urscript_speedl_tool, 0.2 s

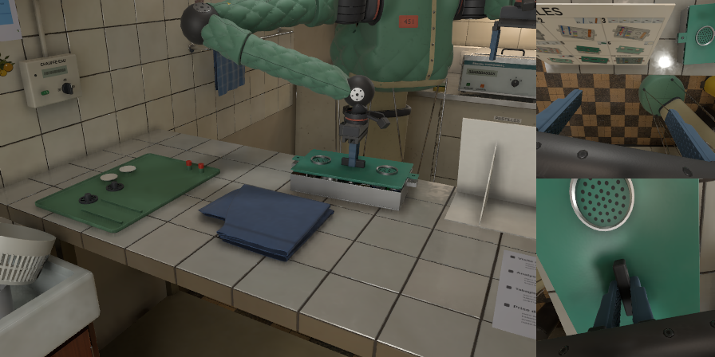R 249 503 1286, 0 100 0, -42 0 -91, 14. L 627 192 1200, 0 100 0, -74 0 67, 110. Base. Camera 589, 0 40 92, 100 0 0

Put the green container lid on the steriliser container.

speedl(in_tool([0.002, 0.005, 0.038, 0.00, 0.00, 0.00]), a=5) # right
rq_move(254) # right
speedl(in_tool([0.001, -0.004, 0.002, 0.00, 0.00, 0.00]), a=5) # left
rq_move(0) # left
set_base([0.000, 0.000, 0.00])
